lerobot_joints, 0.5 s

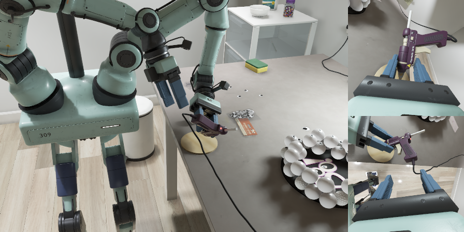R joints -43 44 34 100 113 -55 2, 210 273 199, 33 29 -90, 88 25 41, 74. L joints 82 29 2 138 87 77 23, 182 381 70, 93 -23 -29, -5 -86 51, 43. Torso joints 287. Camera 953 92 635, -82 20 -53, 23 97 0
{"right_j1.pos": -43.0, "right_j2.pos": 43.8, "right_j3.pos": 34.5, "right_j4.pos": 100.4, "right_j5.pos": 113.1, "right_j6.pos": -54.6, "right_j7.pos": 1.6, "right_grip.pos": 79, "left_j1.pos": 82.1, "left_j2.pos": 29.5, "left_j3.pos": 1.8, "left_j4.pos": 138.5, "left_j5.pos": 87.1, "left_j6.pos": 76.6, "left_j7.pos": 22.6, "left_grip.pos": 46, "t1.pos": 287.0}

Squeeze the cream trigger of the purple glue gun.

{"right_j1.pos": -57.2, "right_j2.pos": 63.1, "right_j3.pos": 32.3, "right_j4.pos": 70.1, "right_j5.pos": 113.7, "right_j6.pos": -75.1, "right_j7.pos": -20.4, "right_grip.pos": 79, "left_j1.pos": 82.1, "left_j2.pos": 29.2, "left_j3.pos": 1.8, "left_j4.pos": 138.6, "left_j5.pos": 87.1, "left_j6.pos": 76.7, "left_j7.pos": 22.7, "left_grip.pos": 35, "t1.pos": 286.9}
